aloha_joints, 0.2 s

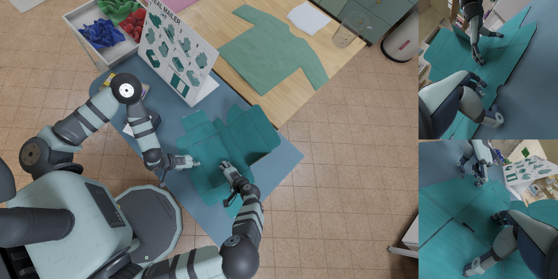R joints 114 20 14 89 -20 -26 -77, 506 -130 866, -7 4 -100, 26 96 2, 81, tips 12 -20 97, 17 95 100, 3 105 97, -10 99 97. L joints 106 8 48 126 40 55 -12, 409 4 863, 16 -7 -98, -89 43 -17, 29, tips 13 -11 91, 13 -68 91, 5 -36 62, -9 -34 56. Torso joints 745. Base. Camera 310 -179 1814, 25 23 -94, 79 -61 6
[1.853, 0.141, 0.831, 2.200, 0.697, 0.952, -0.205, 0.36, 0.013, -0.011, 0.091, 0.013, -0.068, 0.091, 0.005, -0.036, 0.062, -0.009, -0.034, 0.056, 1.986, 0.350, 0.237, 1.550, -0.345, -0.456, -1.347, 1.00, 0.012, -0.020, 0.097, 0.017, 0.095, 0.100, 0.003, 0.105, 0.097, -0.010, 0.099, 0.097, 0.745, 0.000, 0.000, 0.000]

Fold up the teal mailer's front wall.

[1.855, 0.152, 0.816, 2.168, 0.639, 0.929, -0.266, 0.36, 0.013, -0.011, 0.091, 0.013, -0.069, 0.091, 0.005, -0.036, 0.063, -0.009, -0.034, 0.056, 1.950, 0.332, 0.234, 1.522, -0.326, -0.472, -1.337, 1.00, 0.014, 0.008, 0.105, 0.017, 0.081, 0.104, 0.003, 0.089, 0.102, -0.010, 0.099, 0.097, 0.744, 0.000, 0.000, 0.000]
